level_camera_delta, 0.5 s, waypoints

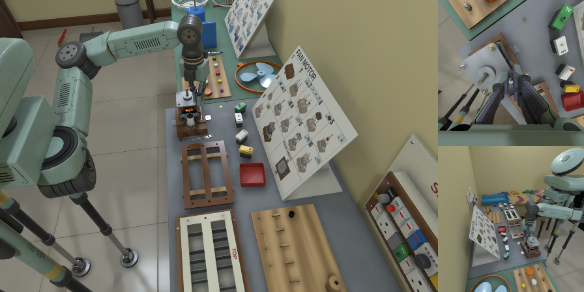R -97 640 789, 0 100 0, 93 0 -38, 7. Base. Camera 770, -3 75 66, 100 4 0

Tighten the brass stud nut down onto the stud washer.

R502501499500549500493
